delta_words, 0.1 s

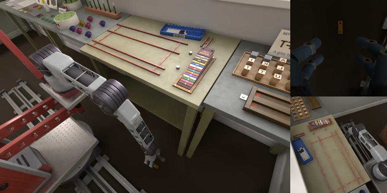R -61 1027 262, 1 100 0, -52 0 -85, 64, tips 19 -40 147, 18 40 147, -18 40 147, -18 -40 147. Base. Camera 1225, -9 78 61, 99 11 0

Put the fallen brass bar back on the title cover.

R down 20 near 1 tipaway 0 open 1t500500500i500500500m500500500r500499500
